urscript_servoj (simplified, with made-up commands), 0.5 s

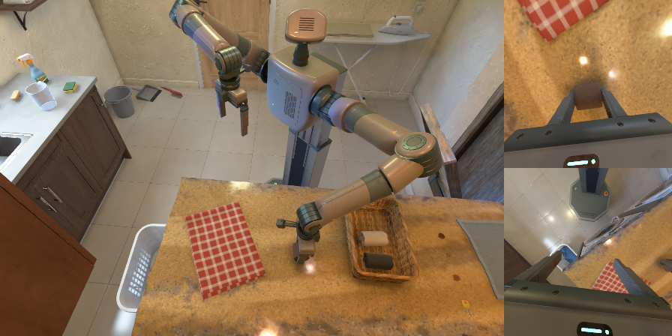R joints 133 12 -99 104 -49 82 -94, 441 39 291, 0 0 -100, 0 100 0, 128. L joints -36 119 14 107 107 -60 -15, 510 511 24, 0 0 -100, -65 -76 0, 56. Torso joints 845. Camera 903 728 1013, -40 -50 -77, -77 63 -1
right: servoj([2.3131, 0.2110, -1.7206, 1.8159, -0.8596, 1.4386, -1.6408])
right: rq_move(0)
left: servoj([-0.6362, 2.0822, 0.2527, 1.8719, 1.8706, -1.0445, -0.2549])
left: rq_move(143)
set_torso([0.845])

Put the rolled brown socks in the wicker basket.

left: servoj([-0.3648, 2.0826, 0.2411, 1.8658, 1.9895, -1.2837, -0.2680])
left: rq_move(152)
